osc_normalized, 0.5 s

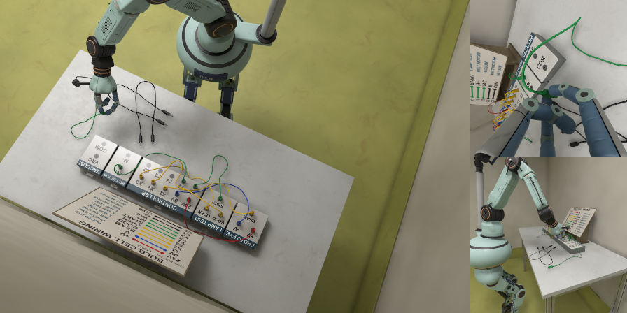R 340 -376 142, 65 1 -76, -74 24 -62, 17, tips 0 27 100, 11 3 143, -11 2 142. Base. Camera 904 15 1531, -31 8 -95, -9 99 11

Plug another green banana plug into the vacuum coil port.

[0.429, -0.037, -0.126, -0.258, -0.424, 0.053, 0.96, 0.000, 0.000, 0.000, 0.000, 0.000, 0.000, 0.000, 0.000, 0.000, 0.000, 0.000, 0.000]
